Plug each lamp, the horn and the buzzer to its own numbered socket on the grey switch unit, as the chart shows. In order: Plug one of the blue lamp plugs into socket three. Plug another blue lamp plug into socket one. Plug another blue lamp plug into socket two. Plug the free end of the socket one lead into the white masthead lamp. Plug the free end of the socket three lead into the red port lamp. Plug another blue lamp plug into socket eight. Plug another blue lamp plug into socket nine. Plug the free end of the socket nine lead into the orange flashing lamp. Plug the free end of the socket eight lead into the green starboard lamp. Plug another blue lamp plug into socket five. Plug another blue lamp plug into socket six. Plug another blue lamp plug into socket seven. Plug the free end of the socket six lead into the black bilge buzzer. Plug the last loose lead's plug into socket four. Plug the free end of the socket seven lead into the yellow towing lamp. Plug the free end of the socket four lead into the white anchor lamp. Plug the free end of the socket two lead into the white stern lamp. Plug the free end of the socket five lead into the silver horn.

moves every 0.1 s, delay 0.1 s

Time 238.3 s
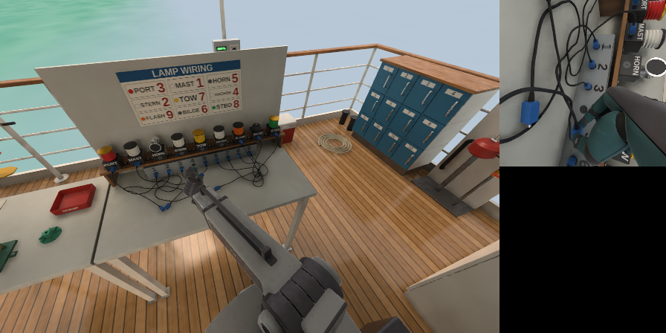C545 R432687424532563571408502540000t515539620i516563622m507533570r492529564l483531557e457647361

R494500505500477501500
R495501506500480501500
R494502506500481501500
R493504507500478501500
R492507510500474501500
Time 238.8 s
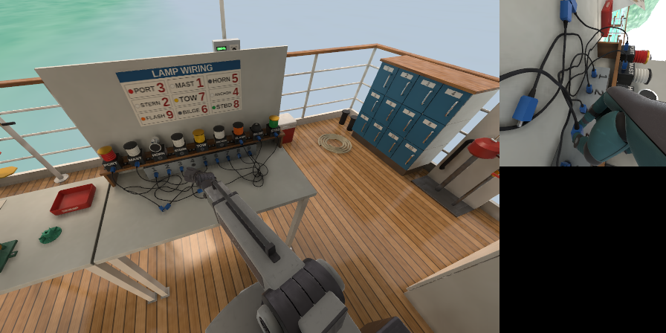C545 R427687426502562578400501502000t515539620i516563622m507533570r492529564l483531556e467648368

R490508514500474501500
R490509518500479501500
R492510518500486501500
R495509514
R497506509
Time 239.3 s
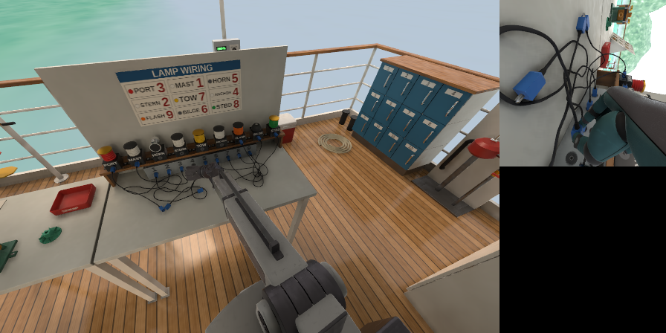C545 R421692433474561575406501467000t515539620i516563622m507533570r492529564l483531556e472652385

R499502504499500500500
hold
hold
R500500501
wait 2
R500500500
Rt507532481i507463483
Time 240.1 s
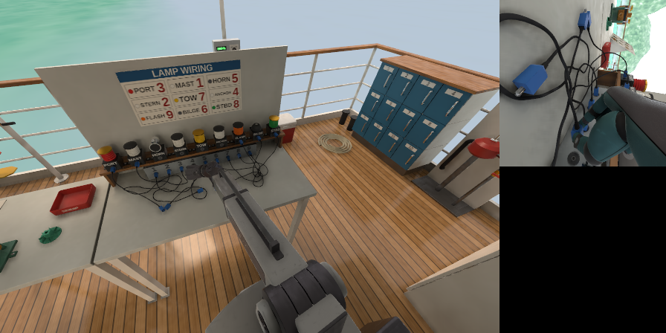C545 R420692435474562574406500466000t515539620i516563622m507533570r492529564l483531556e471653388

hold
R500500501
hold
R500501502
R500502511500498500500
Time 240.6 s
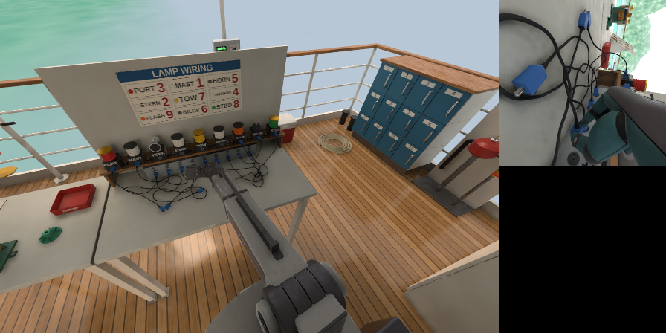C545 R420693435474562574406500466000t518539620i516563622m507533570r492529564l483531556e471653388

R499504521499496500500t503532481
R499505525499496500500
R499504522499496500500
R500503516499495500500
R501502511499495500500
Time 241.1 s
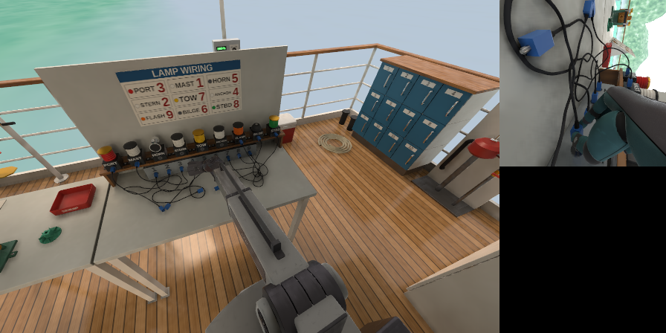C545 R419694444469563572408500460000t517539620i516563622m507533570r492529564l483531556e470655399

R502501506
hold
hold
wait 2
R500500502500498500500
R500500503501496500500
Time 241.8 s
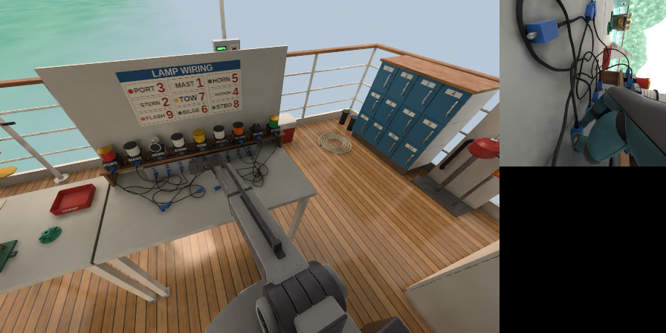C545 R420695446467563570410500457000t517539620i516563622m507533570r492529564l483531556e471655403

R499500504
R499500505500498500500
R498500505t502531482i507462483
R499500505
R499500504
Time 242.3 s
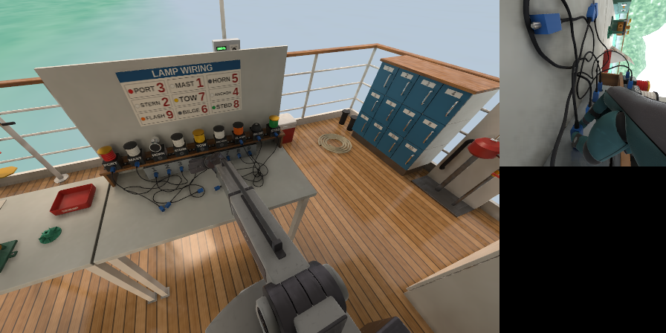C545 R419695448463563569412500453000t517539620i516563622m507533570r492529564l483531556e471656406

R500500503
R500500503
hold
hold
hold
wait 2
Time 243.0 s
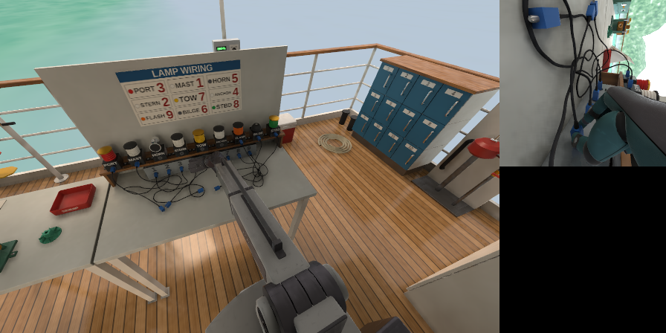C545 R419695449463563569412500453000t517539620i516563622m507533570r492529564l483531556e471656408

R500500503
R500500504
R500501505
R500501506
R499501507
R499501508
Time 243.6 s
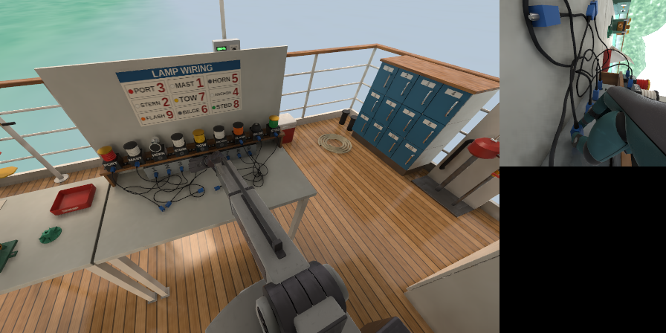C545 R419695450463563569412500453000t517539620i516563622m507533570r492529564l483531556e471656409

R498501509500501500500
R498501510
R498502511
R498502511t503532480i506463483
R498502508
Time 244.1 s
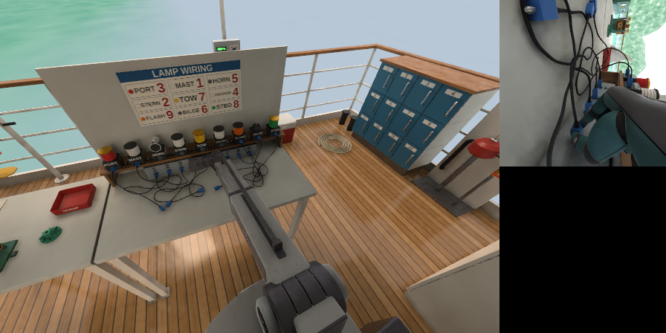C545 R418695451463563569412500453000t518539620i516563622m507533570r492529564l483531556e470655410

R498502507
R499502505
R500502502
R501502500
R501502499
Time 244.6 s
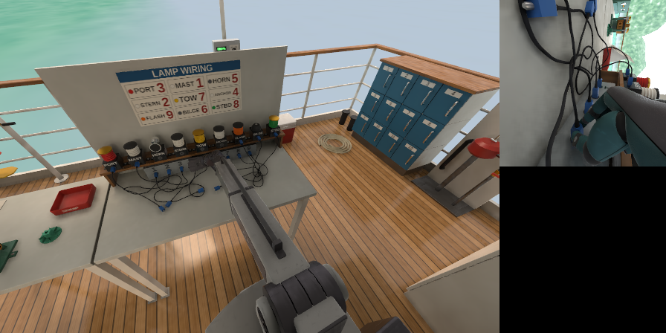C545 R418694451464563569412500453000t518540620i516564623m507533570r492529564l483531556e470655410

hold
hold
hold
Rt501517492i503479494
R500501501t501500500i500501500r500500501
R500500501t500499500r500500501
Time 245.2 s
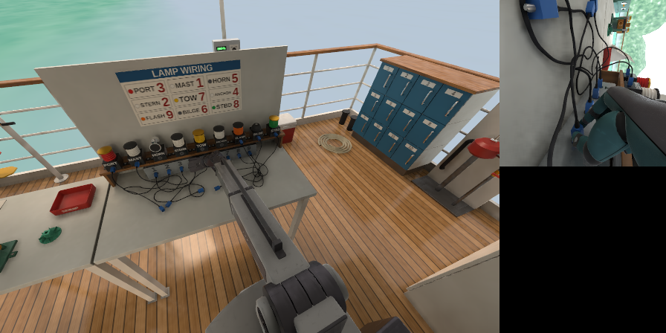C545 R418695451464563569411500453000t517540620i515564623m507533570r492529564l483531556e470655409

R501498500r500500499
R504493495t500499500i500499500r500500499
R508487489499501500500i499500500
R514481484493507497500t500495500i500504500m500500501r499500500l500500501
R520478483486515494500t499488501i500507500m500502505r499500504l499500502
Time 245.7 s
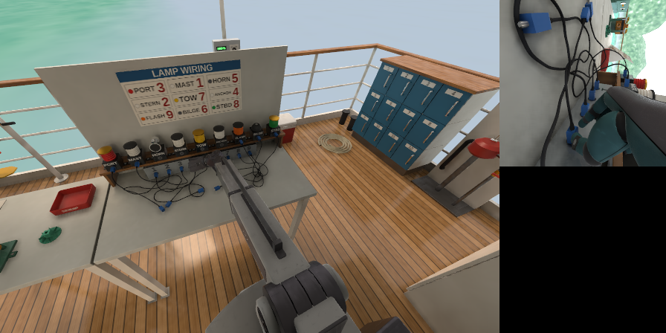C545 R420691447465564569411500455000t517538620i515567623m507533570r493529565l484531557e471653406

R522480485480520493500i500505500m500501510r499499506l499500508
R522484489476523494500t499491501i500502500m500500510r499502509l500499508
R522487492474524495500t499496501i500499500m499502509l500501509
R523490494473525497500r500502505l500501505
R523493495473525499500m499503504r500501503l500502505
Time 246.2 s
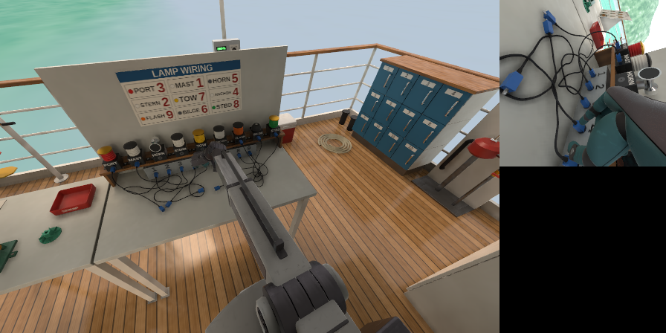C545 R433683440496590544400499492013t516525622i515571623m506534582r491530575l482531566e473636400

R524494497473525502500m500501503r500501502l500501502
R525496497473525504500l500501502
R525497497474524507500m500500502l500501502
R526498497475524509500
R527500497475524511500
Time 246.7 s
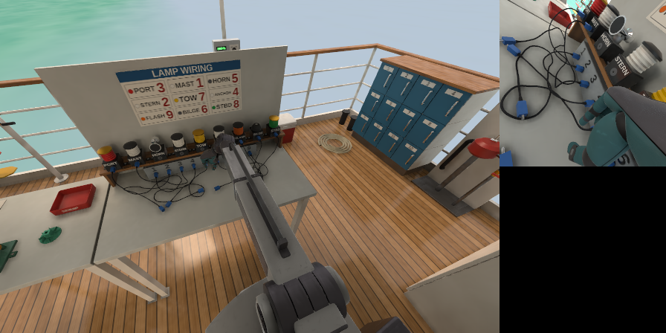C545 R446681436498600497407499536014t515525622i515571623m506536586r491532578l482532569e481630406

R529501496477524514500
R530503495479524516500l500500501
R532505493480524517500
R533508492482523517500
R531511490487518514500
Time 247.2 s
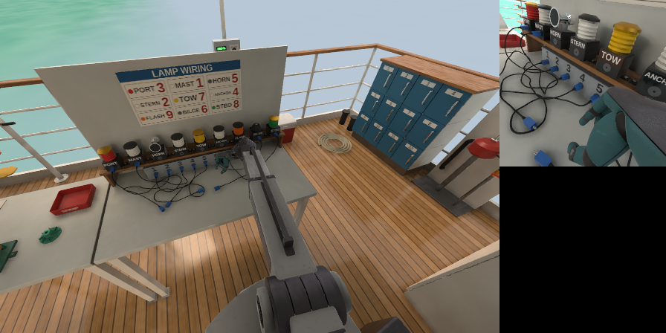C545 R461682432463587466432500573014t515525622i515571623m506536586r491532578l482532570e503637407

R525513489492512511500
R514513490496506506500
R504511493
R499506497
hold
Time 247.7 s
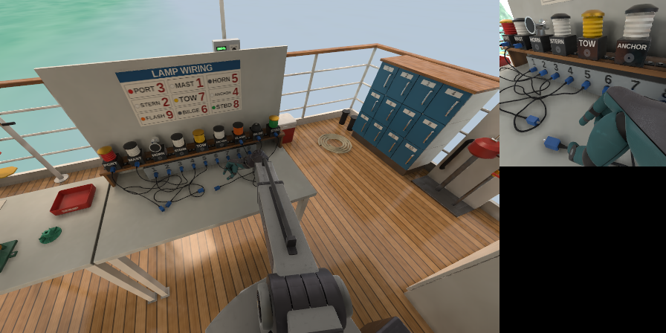C545 R469687427446576464444500583014t515525622i515571623m506536586r491532578l482532570e516647399

hold
hold
R492507496
R484515490
R479521486500499500500
R478523486
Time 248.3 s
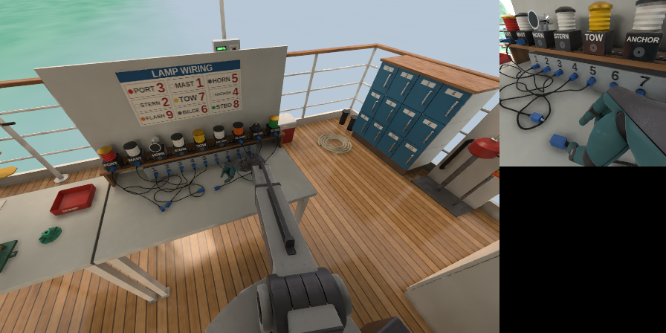C545 R464692424447577464444500583014t515525622i515571623m506536586r491532578l482532570e513650397

R482524488
R488521492
R493515496500499500500
R497509499
hold
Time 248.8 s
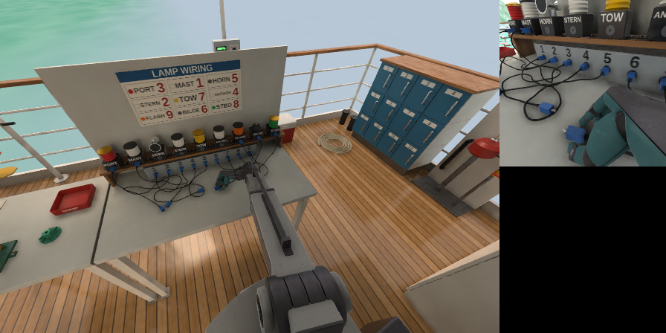C545 R457702419447577463443500582014t515525622i515571623m506536586r491532578l482532570e507659393

hold
R501500501
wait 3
Rt499503500i500493499
Rt499505500i500492499
hold
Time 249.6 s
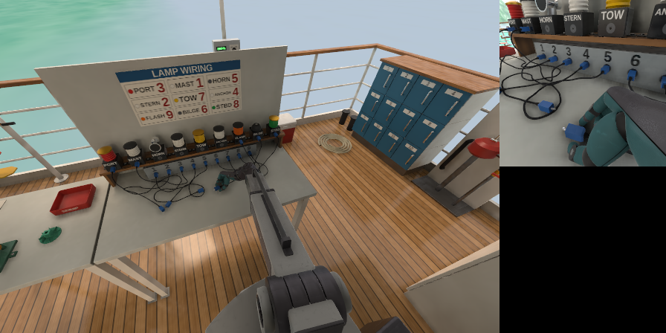C545 R457703419447577463443500582013t515525622i515570623m506536586r491532578l482532570e507660393

Rt500504500i500498500
Rt500504500
Rt500504500
Rt500505500i500497500
Rt500505500i501495499
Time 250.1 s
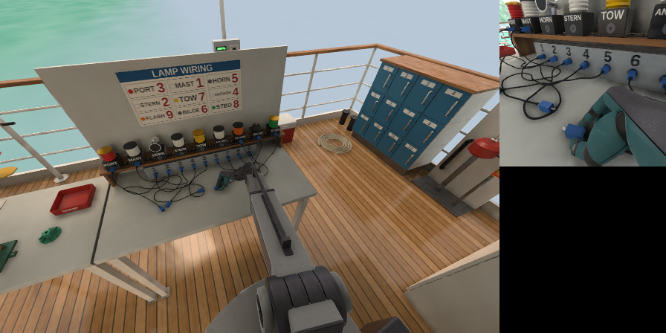C545 R457703419447577463443500582003t515532622i515564622m506536586r491532578l482532570e507660393

Rt500504500
Rt501507498i501493499
Rt503521490i504479493m500499497r500499496l501499498
Rt505534481i506466485m501498496l501499496
Rt506536478i507462481m501498496r500499496l502499496
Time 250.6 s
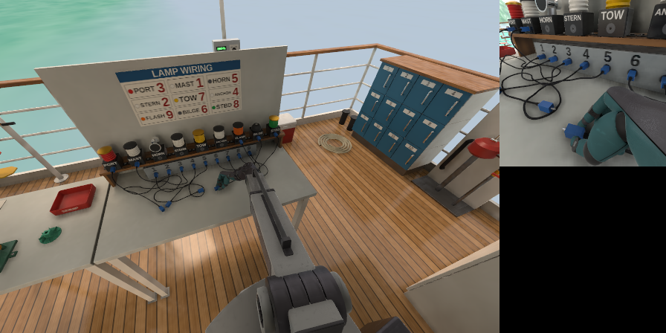C545 R457703419447577463443500582000t515535622i517561622m506536586r491532578l482532570e507660393

Ri505462480m500498496r500499496l502500496
R499496501m500498496r500499496l502500496
R499489502m500498496r500499496l501499496
R498480504500506500500m500499496r500499496l501499496
R495472508500515500500t508535479m500499496r500499496l500499496
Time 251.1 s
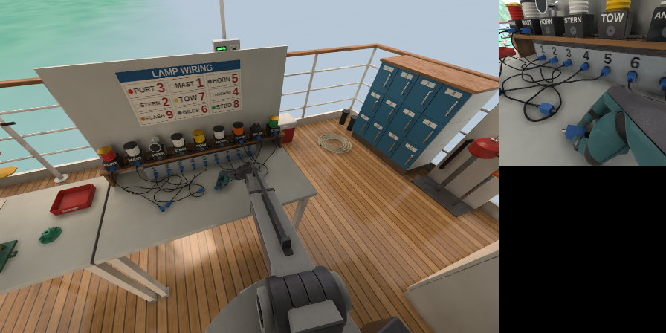C545 R457701419447577463443500582000t513537621i516561622m507533580r492530572l483531563e507658393

R492470510500524500500m500499496r500499496
R491475511500530499500m500499496r500499496l500500498
R491478512500534499500m500499496r500500496l500501498
R490480511501536500500
R489481510501535500500t509535479m500500497r500500496
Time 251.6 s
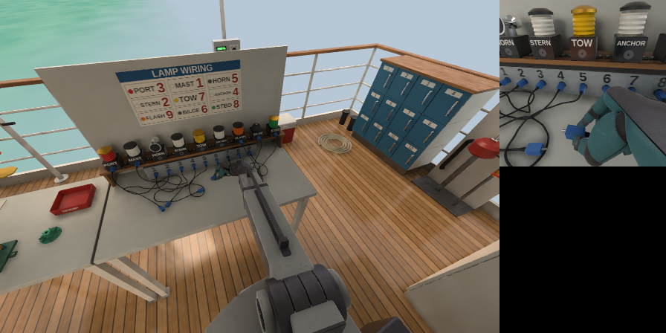C545 R453687425438577488483501599000t513537621i516561622m507532574r492529567l483530558e499646381

R488483509501532500500
R488484509501531500500
R488484509501531499500i507462481m500501498
R488483510501533499500
R488480511501535499500
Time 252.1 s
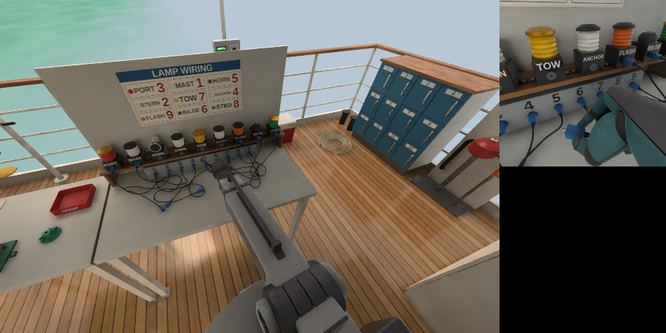C545 R448678431442578525541501591000t514537621i516561622m507532571r492529564l483531556e480638370

R487480512501536499500
R485480516501536499500
R484483519501534499500
R484490523501527499500
R486498524500519499500
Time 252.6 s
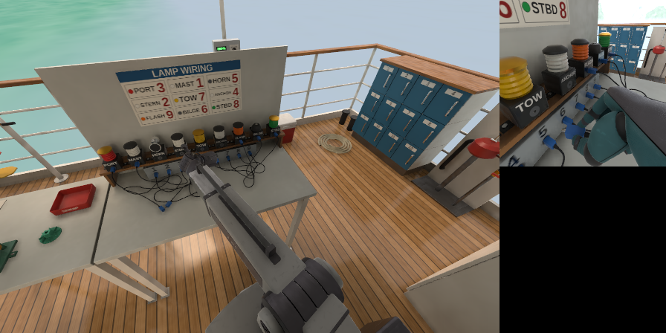C545 R442668439468578555587500550000t514537621i517561622m507533570r492528564l483531556e451630376

R490502520500510500500
R494504513
R499503507
hold
hold
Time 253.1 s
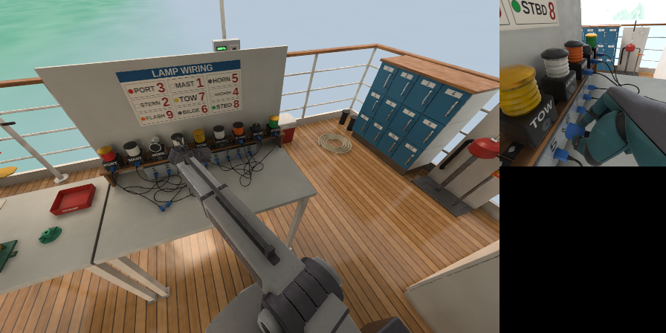C545 R437668447479578559594500534000t514537621i517561622m507533570r492528564l483531556e439631386

hold
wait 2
R496501508501503500500t510535479
R493501514502505501500
R493502514503506501500
R496502509503506501500
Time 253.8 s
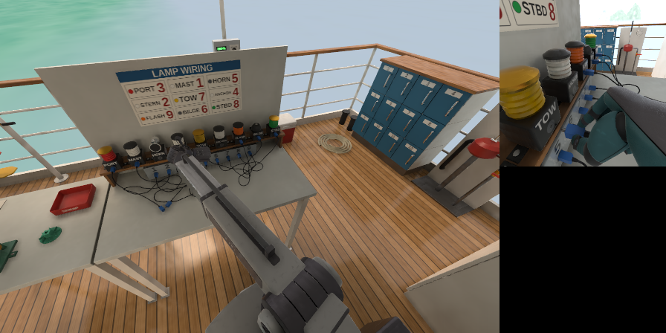C545 R436669450480577561595500531000t516537621i517561622m507533570r492528564l483531556e436632389

R498501505502504501500
hold
Rt505535479i508462481
hold
hold
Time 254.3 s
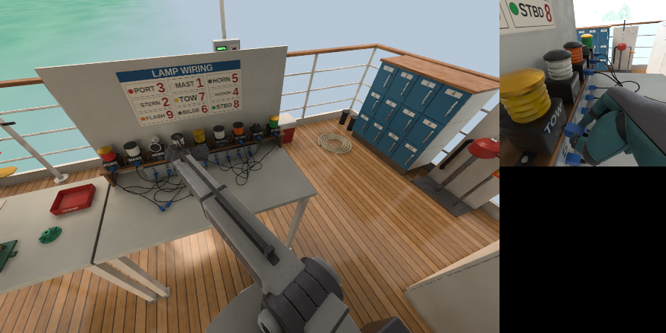C545 R435669452483574565597500525000t518536621i516561622m507533570r492528564l483531556e433633391

hold
hold
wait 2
R501501500500499500500t504535480i508462481
R501501500500497500500
R501501501500496500500
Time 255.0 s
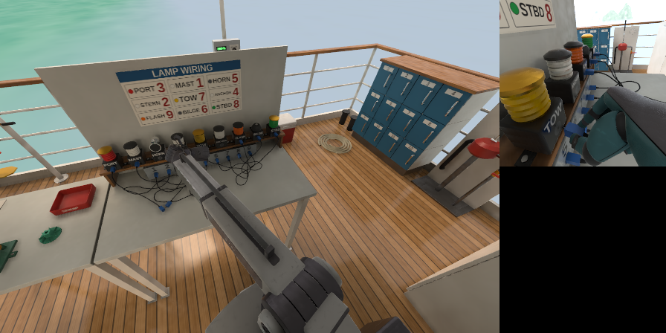C545 R435669452482574565596500526000t518536621i516561622m507533570r492528564l483531556e434633391

R500500501500496500500
R499500503
R499500505
R499500506
R499500505t503534480
